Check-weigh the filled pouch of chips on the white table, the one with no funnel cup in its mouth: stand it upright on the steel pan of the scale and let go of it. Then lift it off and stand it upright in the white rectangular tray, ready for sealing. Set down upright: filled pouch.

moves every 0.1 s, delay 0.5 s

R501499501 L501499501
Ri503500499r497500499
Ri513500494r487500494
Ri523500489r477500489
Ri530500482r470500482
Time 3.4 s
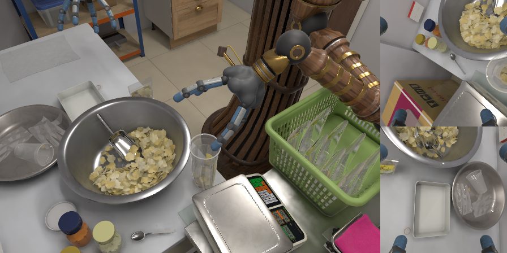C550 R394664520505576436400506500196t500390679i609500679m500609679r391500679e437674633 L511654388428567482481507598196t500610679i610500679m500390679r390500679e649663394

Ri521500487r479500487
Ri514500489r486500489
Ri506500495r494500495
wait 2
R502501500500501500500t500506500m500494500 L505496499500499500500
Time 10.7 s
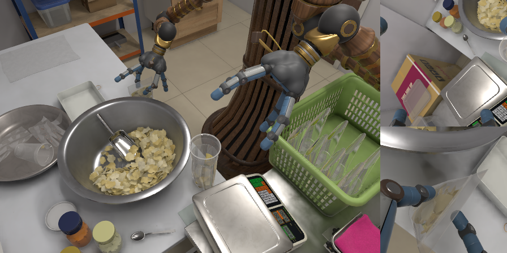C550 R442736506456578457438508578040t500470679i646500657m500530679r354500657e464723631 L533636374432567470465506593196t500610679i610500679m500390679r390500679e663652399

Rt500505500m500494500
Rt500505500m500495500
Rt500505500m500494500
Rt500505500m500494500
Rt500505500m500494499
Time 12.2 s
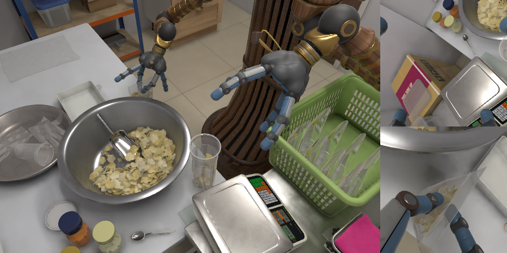C550 R442736506456578457438508578007t500487680i646500657m500513680r354500657e464723631 L533636374432567470465506593196t500610679i610500679m500390679r390500679e663652399

Rt500515491i492500506m499476487r508500506
Ri492500506r508500506
Ri492500506r508500506
Ri492500505r508500505
Ri492500505r508500505
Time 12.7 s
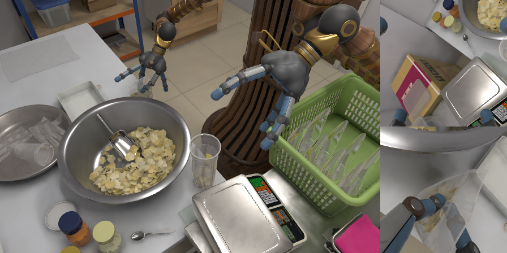C550 R442736506456578457438508578001t500490681i646500658m501511683r354500658e464723631 L533636374432567470465506593196t500610679i610500679m500390679r390500679e663652399

Ri492500505r508500505
Ri492500505m493475487r508500505
Ri492500505r508500505
R500498501i491500504r509500504 L500498502
R500495501i492500504r508500504e499495499 L500494502e497496499
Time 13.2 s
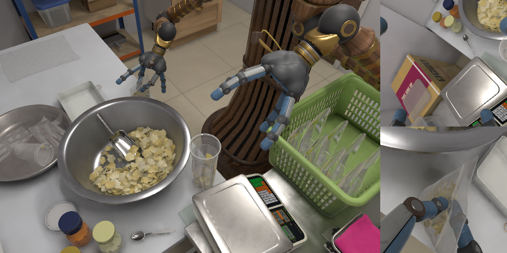C550 R442736506456578457438508578000t500495678i633500667m507512684r367500667e464723631 L533636374432567470465506593196t500610679i610500679m500390679r390500679e663652399

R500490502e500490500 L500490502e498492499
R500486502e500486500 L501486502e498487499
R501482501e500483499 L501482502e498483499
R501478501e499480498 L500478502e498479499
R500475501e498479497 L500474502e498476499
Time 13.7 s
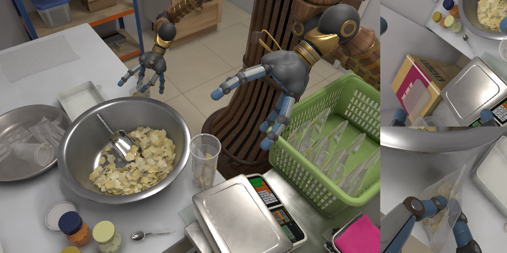C550 R442736506456578457438508578000t500494679i620500675m508510683r380500675e464723631 L533636374432567470465506593196t500610679i610500679m500390679r390500679e663652399

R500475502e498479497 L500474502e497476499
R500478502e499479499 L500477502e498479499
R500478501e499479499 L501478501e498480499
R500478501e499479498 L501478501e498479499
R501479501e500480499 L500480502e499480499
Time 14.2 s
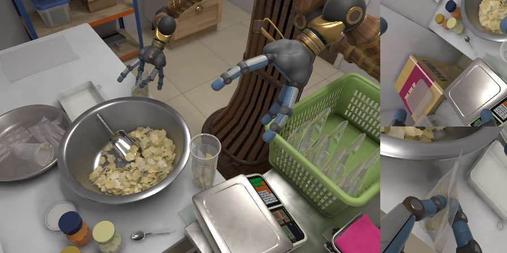C550 R442728506456578457438508578000t500493680i615500677m509509683r385500677e464715631 L533627374432567470465506593196t500610679i610500679m500390679r390500679e662644399

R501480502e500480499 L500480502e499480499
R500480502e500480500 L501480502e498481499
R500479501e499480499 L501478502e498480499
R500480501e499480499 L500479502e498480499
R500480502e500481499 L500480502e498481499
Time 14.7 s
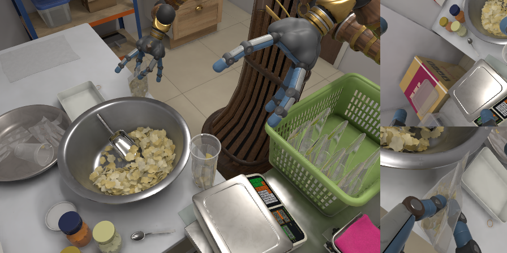C550 R442715506456579457438508578000t500493680i615500677m506509683r385500677e463703631 L533614374432567470465506593196t500610679i610500679m500390679r390500679e662631399

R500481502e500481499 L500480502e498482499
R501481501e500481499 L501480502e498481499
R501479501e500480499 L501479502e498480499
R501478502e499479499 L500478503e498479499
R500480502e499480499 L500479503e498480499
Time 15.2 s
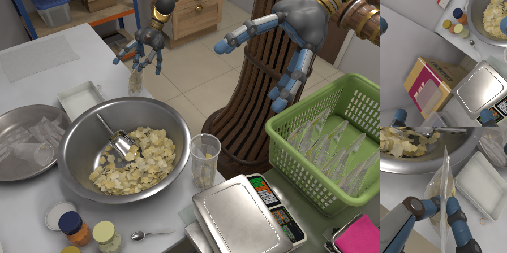C550 R442704506456579457438508578000t500493680i615500677m511504681r385500677e463692631 L533604374432567470465506593196t500610679i610500679m500390679r390500679e662620399

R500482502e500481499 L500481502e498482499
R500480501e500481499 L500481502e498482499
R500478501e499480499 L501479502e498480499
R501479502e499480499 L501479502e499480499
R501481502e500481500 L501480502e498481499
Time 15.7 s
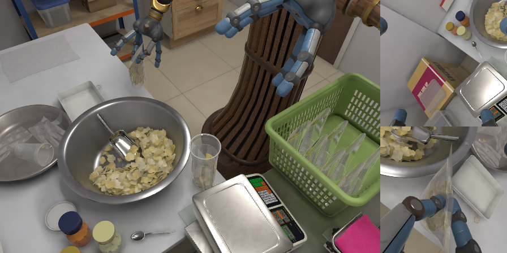C550 R442693506456579457438508578000t500492680i615500677m508506682r385500677e463681631 L533593374432567470465506593196t500610679i610500679m500390679r390500679e662609399

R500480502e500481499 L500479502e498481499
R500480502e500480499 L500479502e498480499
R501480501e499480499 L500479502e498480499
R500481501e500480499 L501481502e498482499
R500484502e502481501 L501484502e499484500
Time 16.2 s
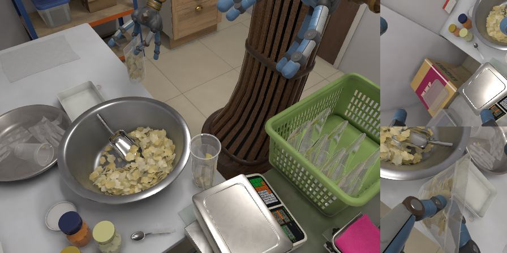C550 R442682506456579457438508578000t500493680i615500677m506508683r385500677e463671631 L533582374432567470465506593196t500610679i610500679m500390679r390500679e662598399

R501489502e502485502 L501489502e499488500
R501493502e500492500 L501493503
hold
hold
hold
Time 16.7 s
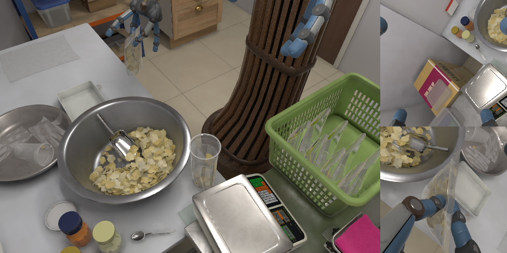C550 R442672506456579457438508578000t500492680i615500677m507507682r385500677e463660631 L532571374432567470465506593196t500610679i610500679m500390679r390500679e662588399

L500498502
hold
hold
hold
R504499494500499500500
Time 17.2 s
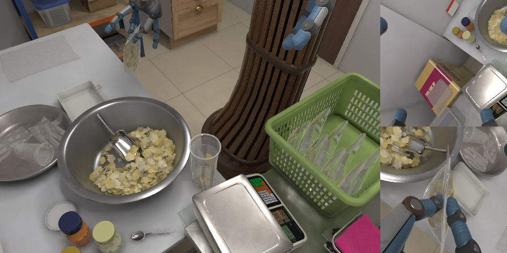C550 R442669506456579457438508578000t500492680i615500677m509505681r385500677e464656631 L533569374432567470465506593196t500610679i610500679m500390679r390500679e663585399

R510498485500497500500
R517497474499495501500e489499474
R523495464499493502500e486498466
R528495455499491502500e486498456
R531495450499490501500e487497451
